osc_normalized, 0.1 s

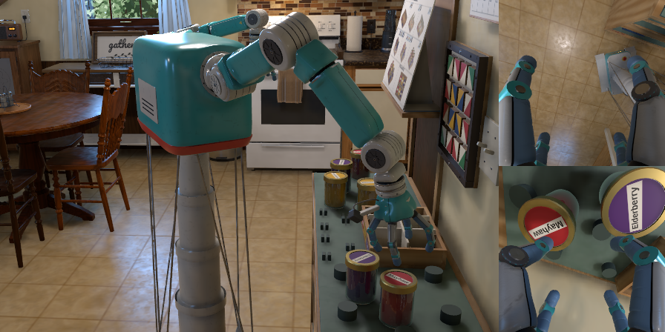R 188 -766 148, 22 -10 -97, 78 62 12, 90, tips 0 -52 123, 51 0 123, 0 51 123, -52 0 123. L 390 341 319, 0 0 -100, 53 -85 0, 126, tips 0 73 123, 73 0 123, 0 -73 123, -73 0 123. Base. Camera -526 -1585 687, 39 86 -32, 91 -42 -2

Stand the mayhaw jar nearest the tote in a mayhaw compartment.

[-0.070, -0.068, -0.004, -0.054, 0.004, 0.040, -0.42, 0.000, 0.000, 0.000, 0.000, 0.000, 0.000, 0.000, 0.000, 0.000, 0.000, 0.000, 0.000, 0.000, 0.000, 0.000, 0.000, 0.000, 0.000, -1.00, 0.000, 0.000, 0.000, 0.000, 0.000, 0.000, 0.000, 0.000, 0.000, 0.000, 0.000, 0.000, 0.000, 0.000, 0.000]
